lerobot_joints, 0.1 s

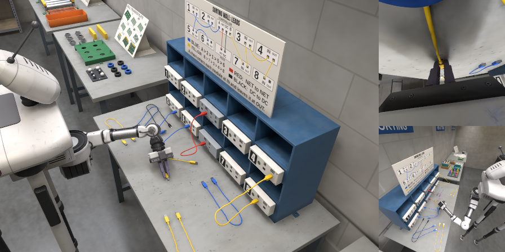R joints -84 63 92 115 -103 -82 66, 622 20 16, -6 -67 -74, 100 -9 0, 11. Torso joints 601. Base. Camera 175 -976 1173, 39 68 -62, 87 -50 0
{"j1.pos": -84.1, "j2.pos": 63.0, "j3.pos": 91.9, "j4.pos": 114.9, "j5.pos": -102.8, "j6.pos": -81.7, "j7.pos": 65.7, "grip.pos": 10, "t1.pos": 600.7, "forward.pos": 0.0, "left.pos": 0.0, "turn_left.pos": 0.0}

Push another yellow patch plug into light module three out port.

{"j1.pos": -84.0, "j2.pos": 65.0, "j3.pos": 89.0, "j4.pos": 117.1, "j5.pos": -105.1, "j6.pos": -81.4, "j7.pos": 62.0, "grip.pos": 0, "t1.pos": 600.1, "forward.pos": 0.2, "left.pos": 0.0, "turn_left.pos": 0.0}
